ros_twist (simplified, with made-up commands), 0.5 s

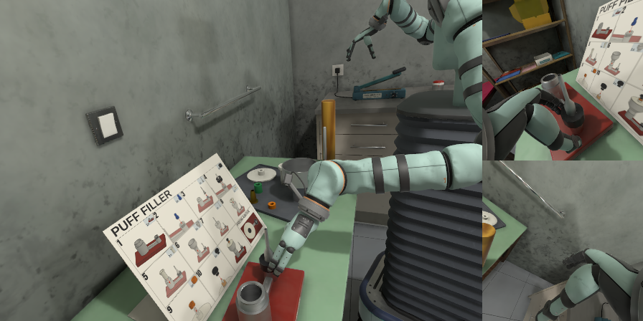R 376 -223 398, 0 0 -100, 100 0 0, 81, tips 13 -10 103, 18 89 104, 3 90 105. L 227 611 72, 45 14 -88, 30 -95 0, 52, tips 12 -8 104, 17 -73 105, 4 -72 105. Base. Camera -59 957 489, 66 -65 -38, -73 -67 -13

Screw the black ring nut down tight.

right_twist: {linear: {x: 0.003, y: 0.001, z: -0.001}, angular: {x: 0.00, y: 0.00, z: 0.00}}
right_gripper: {position: 0.081}
right_thumb: {thumb_x: 0.000, thumb_y: 0.000, thumb_z: 0.000}
right_index: {index_x: 0.000, index_y: 0.000, index_z: 0.000}
right_middle: {middle_x: 0.000, middle_y: 0.000, middle_z: 0.000}
left_twist: {linear: {x: 0.020, y: 0.035, z: 0.000}, angular: {x: 0.00, y: 0.00, z: -0.10}}
left_gripper: {position: 0.034}
left_thumb: {thumb_x: 0.003, thumb_y: -0.036, thumb_z: -0.004}
left_index: {index_x: -0.001, index_y: 0.017, index_z: -0.001}
left_middle: {middle_x: 0.001, middle_y: 0.008, middle_z: -0.002}
cmd_vel: {linear: {x: 0.000, y: 0.000}, angular: {z: 0.002}}
